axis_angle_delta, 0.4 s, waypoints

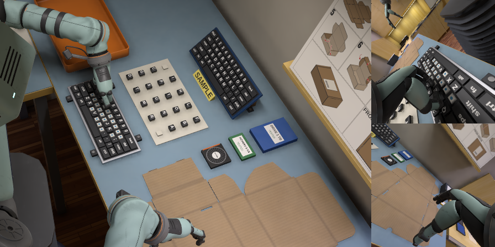R 445 -260 202, 0 0 -100, 100 0 0, 81, tips 13 -10 103, 18 89 104, 3 90 105. L 392 292 14, 1 0 -100, -18 98 0, 8, tips 14 -24 90, 15 -53 92, 5 -36 57. Base. Camera 238 -795 1393, 21 56 -80, 96 -26 7

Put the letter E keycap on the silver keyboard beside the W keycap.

right position: 0.0 0.0 0.0
left position: 0.1 -0.1 0.4; gripper: 1.4; thumb: -0.1 0.5 0.1; index: 0.0 -0.2 0.0; middle: 0.0 0.0 0.0
base: 0.0 0.0 0.0
